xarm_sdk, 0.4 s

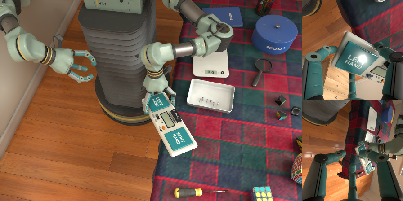R 517 36 285, -35 56 -75, 31 83 47, 39, tips 0 -28 147, 24 14 147, -24 14 147. L 506 285 106, 22 6 -97, -6 100 5, 104, tips 0 67 147, 42 -25 146, -55 -33 147. Camera 1065 408 1045, -51 -13 -85, -19 98 -4
right.set_servo_cartesian([516.7, 36.1, 285.2, 148.3, -27.7, 175.2])
right.set_gripper_position(236)
right.move_thumb(0.0, -28.2, 146.7)
right.move_index(23.8, 13.7, 146.8)
right.move_middle(-23.9, 13.7, 146.8)
left.set_servo_cartesian([506.3, 284.7, 106.4, 177.0, 12.9, -177.2])
left.set_gripper_position(624)
left.move_thumb(0.0, 67.0, 146.9)
left.move_index(41.9, -25.4, 146.4)
left.move_middle(-55.1, -33.4, 146.8)

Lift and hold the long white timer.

right.set_servo_cartesian([527.5, 64.7, 286.7, 155.7, -18.3, 180.7])
right.set_gripper_position(238)
right.move_thumb(0.0, -28.2, 146.9)
right.move_index(24.0, 13.8, 146.9)
right.move_middle(-24.0, 13.8, 146.9)
left.set_servo_cartesian([476.1, 221.2, 112.1, 172.6, 15.2, -197.7])
left.set_gripper_position(534)
left.move_thumb(0.0, 35.3, 146.1)
left.move_index(9.2, -8.2, 137.3)
left.move_middle(-15.6, -5.4, 139.8)
